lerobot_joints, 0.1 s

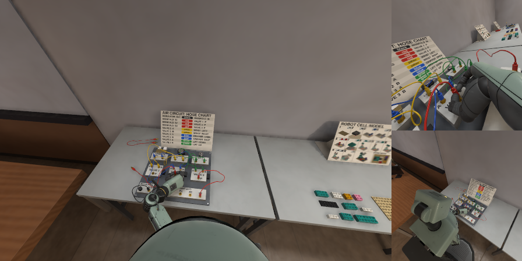R joints -43 -4 94 -64 -74 145, 557 161 58, 78 17 -60, 27 -96 8, 1, tips 25 41 130, 25 67 130, 8 54 76, -13 52 67. Torso joints 755. Base. Head 3 44. Camera 112 4 889, 72 4 -70, 5 -100 0
{"j1.pos": -43.0, "j2.pos": -4.4, "j3.pos": 93.8, "j4.pos": -63.7, "j5.pos": -73.9, "j6.pos": 144.6, "grip.pos": 1, "thumb_x.pos": 25.5, "thumb_y.pos": 40.6, "thumb_z.pos": 129.8, "index_x.pos": 24.6, "index_y.pos": 67.2, "index_z.pos": 130.5, "middle_x.pos": 8.4, "middle_y.pos": 53.9, "middle_z.pos": 75.7, "ring_x.pos": -13.4, "ring_y.pos": 52.2, "ring_z.pos": 66.8, "t1.pos": 755.1, "forward.pos": 0.0, "left.pos": 0.0, "turn_left.pos": 0.0, "pan.pos": 3.0, "tilt.pos": 44.1}

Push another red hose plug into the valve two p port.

{"j1.pos": -43.3, "j2.pos": -4.9, "j3.pos": 94.0, "j4.pos": -63.6, "j5.pos": -74.1, "j6.pos": 144.8, "grip.pos": 0, "thumb_x.pos": 23.6, "thumb_y.pos": 48.5, "thumb_z.pos": 125.7, "index_x.pos": 25.9, "index_y.pos": 60.6, "index_z.pos": 127.1, "middle_x.pos": 8.4, "middle_y.pos": 53.9, "middle_z.pos": 75.8, "ring_x.pos": -13.5, "ring_y.pos": 52.2, "ring_z.pos": 66.7, "t1.pos": 754.8, "forward.pos": 0.0, "left.pos": 0.0, "turn_left.pos": 0.0, "pan.pos": 3.0, "tilt.pos": 44.1}
